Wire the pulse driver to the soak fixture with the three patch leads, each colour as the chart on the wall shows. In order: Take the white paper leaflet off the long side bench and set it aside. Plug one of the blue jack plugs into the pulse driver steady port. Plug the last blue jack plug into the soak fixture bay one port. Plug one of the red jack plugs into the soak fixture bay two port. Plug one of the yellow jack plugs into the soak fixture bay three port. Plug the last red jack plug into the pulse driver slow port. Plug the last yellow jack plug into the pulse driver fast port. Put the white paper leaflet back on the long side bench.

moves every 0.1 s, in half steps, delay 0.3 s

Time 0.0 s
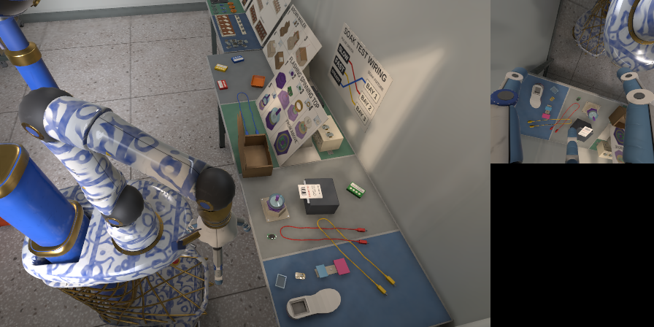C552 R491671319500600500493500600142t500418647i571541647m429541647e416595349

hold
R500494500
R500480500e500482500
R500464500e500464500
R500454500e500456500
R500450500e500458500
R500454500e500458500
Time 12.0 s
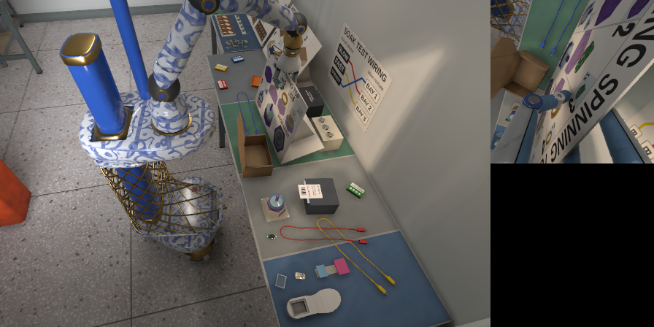C552 R546684489500600500597500524000t500489645i505502646m495502646e475591463

R501444505
R494442518
R482446538
R467466567
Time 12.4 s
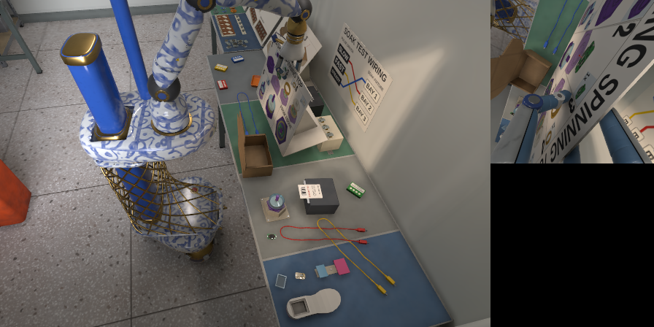C552 R546672489500600500597500524000t500489645i505502646m495502646e472589463

R455486587
R447496597
R445498600
R445498600
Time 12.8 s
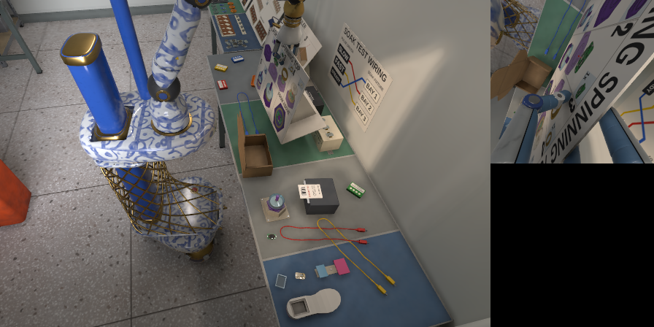C552 R542663500500600500597500524000t500489645i505502646m495502646e469588465

R445498600
R446496598
R445498597
R444498599
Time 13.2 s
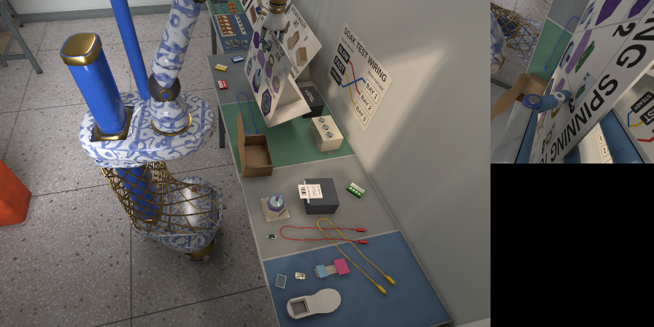C552 R530663522500600499597500524000t500489645i505502646m495502646e467588471

R442498598
R438498596
R433498593
R432498588
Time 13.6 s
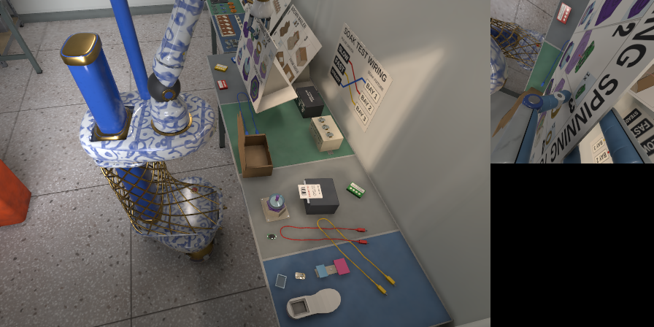C552 R518663543500600499597500524000t500489645i505502646m495502646e467590479

R428498585
R424498585
R422498581
R419498578502500501500
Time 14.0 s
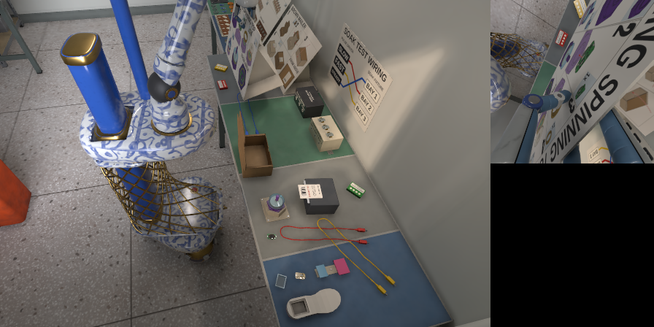C552 R504663563500600499597500524000t500489645i505502646m495502646e468593490

R415498577
R414498575
R413496569
R406496561
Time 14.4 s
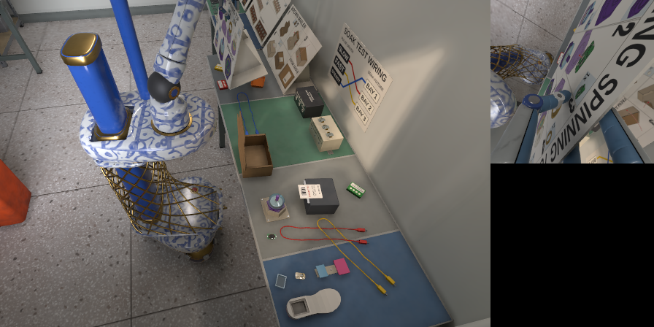C552 R487663581500600499597500524000t500489645i505502646m495502646e465599502

R400498550
R394498537
R391498524
R388498508
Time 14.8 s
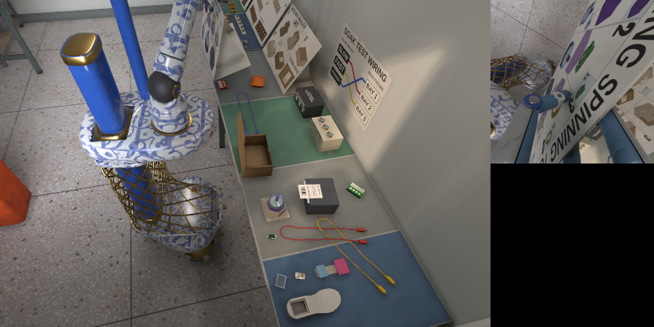C552 R467663596500600499597500524000t500489645i505502646m495502646e458606514

R386498495499500502500
R386496484
R389496476
R391496472e467482485
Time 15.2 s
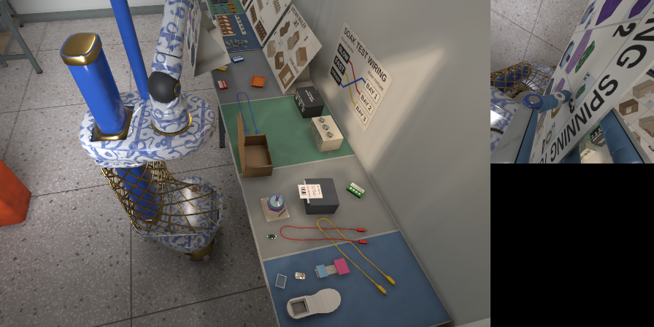C552 R443663600500600500597500524000t500489645i505502646m495502646e448608519

R391496472
R388498473
R389496471
R389496471
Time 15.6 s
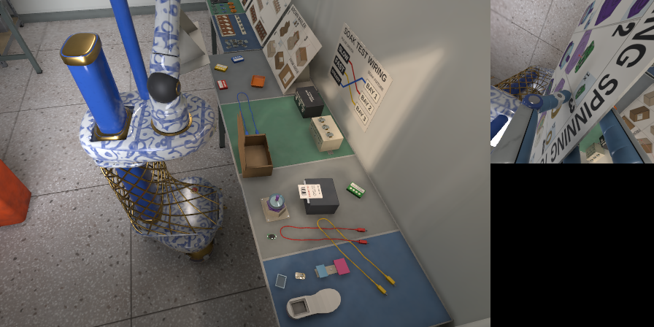C552 R419663595500600500597500524000t500489645i505502646m495502646e439604517

R389496471
R391498472
R391500472
R392508474
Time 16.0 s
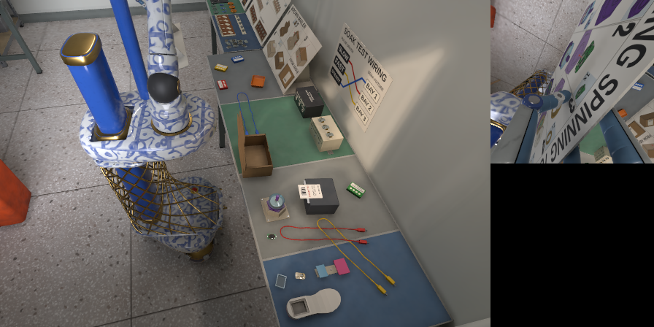C552 R395662590500600500597500524000t500489645i505502646m495502646e430603516

R400524476
R419552480e467524513
R442580484e488526521
R467600492e501522522
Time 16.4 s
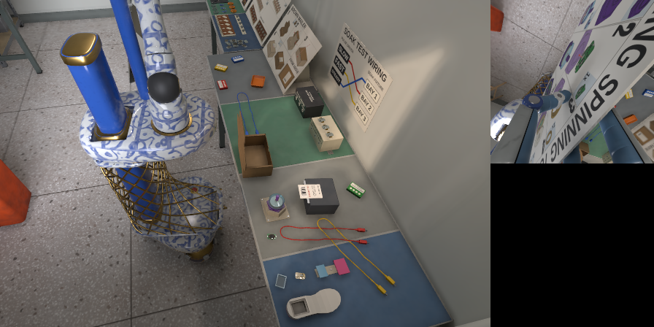C552 R371664584500600500597500524000t500489645i505502646m495502646e418606516

R488606497
R498610499
R503598499
R504554500
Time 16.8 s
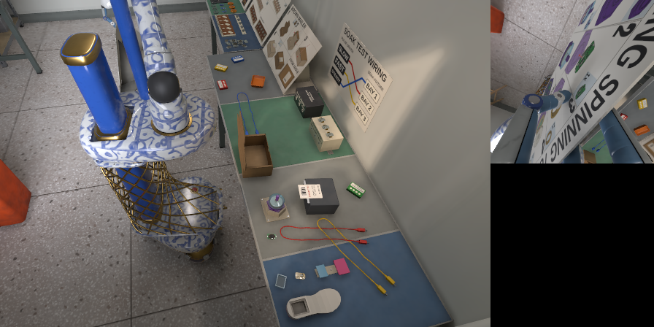C552 R360683581500600500597500524000t500489645i505502646m495502646e413612520

R503514499
hold
hold
R502546501
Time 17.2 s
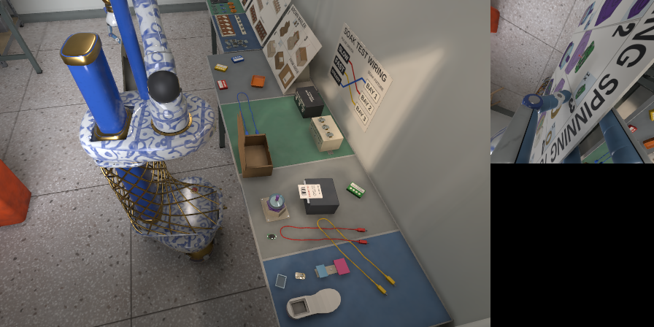C552 R360699581500600500597500524000t500489645i505502646m495502646e413615523

R502596501
R502618501
R500612500
R500612500
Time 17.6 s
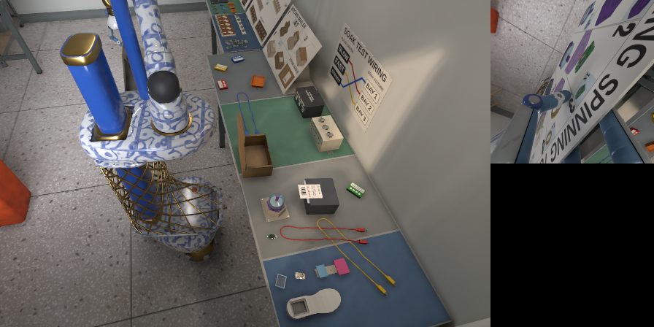C552 R360706581500600500597500524000t500489645i505502646m495502646e413616524

R500614500
R500614500e489566526
R500612500
R500614500
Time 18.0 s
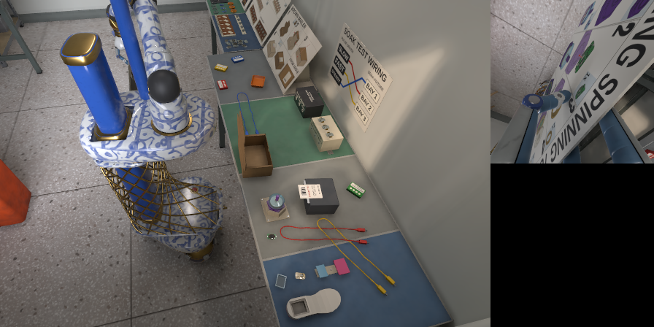C552 R360731582500600500597500524000t500489645i505502646m495502646e410627530

R500612500e491580520
R501608498e498586520
R501604498e496588514
R500594500e496582507
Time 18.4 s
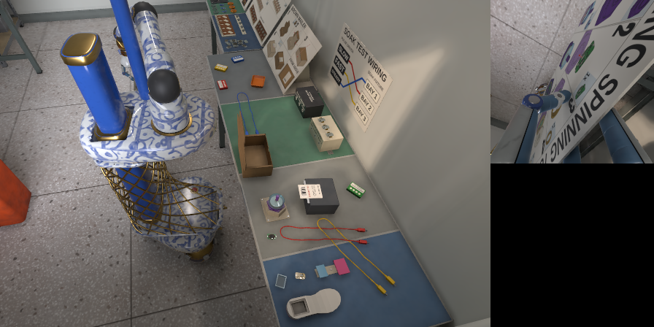C552 R360756582500600499597500525000t500489645i505502646m495502646e406643535

R500576500
R502558501e503554499
R502542501e509544501
R502522501
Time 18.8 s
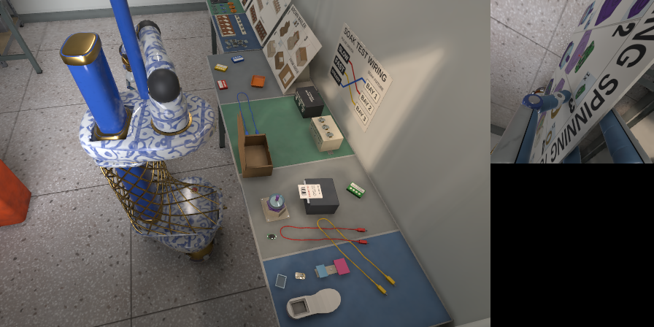C552 R360778581500600499597500525000t500489645i505502646m495502646e405662538

hold
hold
hold
hold
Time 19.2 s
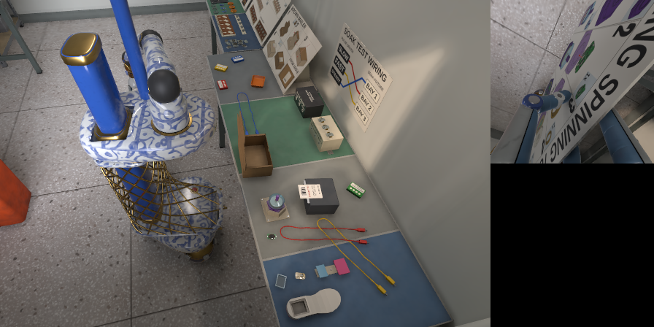C552 R360785582500600500597500525000t500489645i505502646m495502646e406672538

R501502498
R501508498e502510501
R500514500e502516501
R500520500e499522502
R498524499e502526501
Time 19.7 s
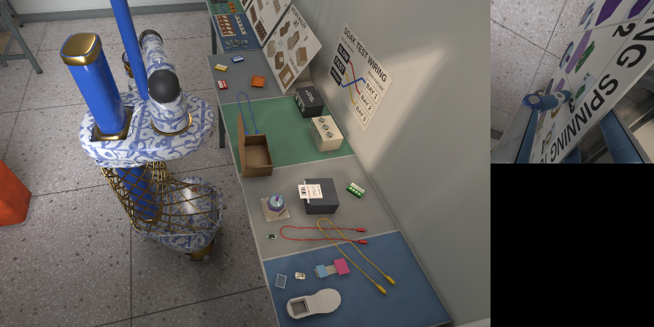C552 R360785582500600500597500525000t500489645i505502646m495502646e406672537

R500532500e500532500
R500538500e500540500
R500542500e500544500
R500548500e498550499
